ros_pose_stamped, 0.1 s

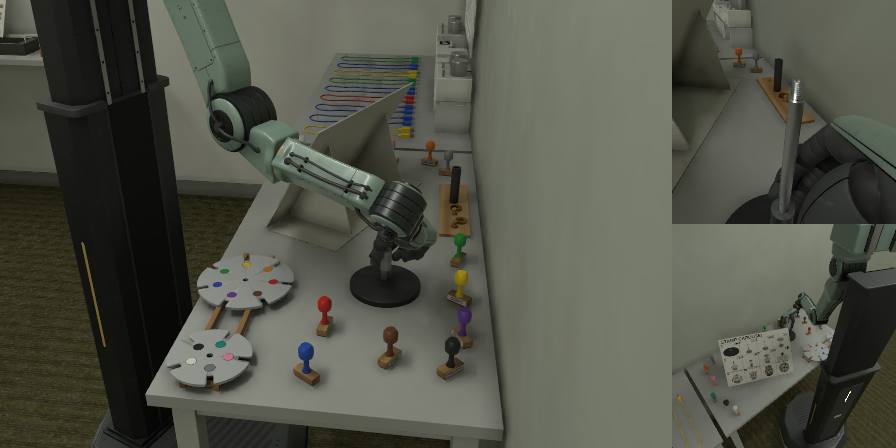R 486 87 77, -48 14 -87, 28 96 0, 28, tips 19 32 149, 30 79 150, 8 80 150, -13 49 80. Base. Camera 956 -895 728, -45 76 -47, 86 51 0
pose: {position: {x: 0.4864, y: 0.0869, z: 0.0770}, orientation: {x: -0.136, y: -0.956, z: -0.036, w: 0.256}}
gripper: {position: 0.0283}
thumb: {thumb_x: 0.0194, thumb_y: 0.0322, thumb_z: 0.1490}
index: {index_x: 0.0304, index_y: 0.0794, index_z: 0.1500}
middle: {middle_x: 0.0084, middle_y: 0.0799, middle_z: 0.1495}
ring: {ring_x: -0.0132, ring_y: 0.0487, ring_z: 0.0795}
base: {forward: 0.0000, left: 0.0000, turn_left: 0.000}

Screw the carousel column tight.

pose: {position: {x: 0.4881, y: 0.0881, z: 0.0789}, orientation: {x: 0.040, y: -0.965, z: 0.012, w: 0.258}}
index: {index_x: 0.0313, index_y: 0.0790, index_z: 0.1500}
middle: {middle_x: 0.0084, middle_y: 0.0791, middle_z: 0.1495}
ring: {ring_x: -0.0133, ring_y: 0.0485, ring_z: 0.0791}
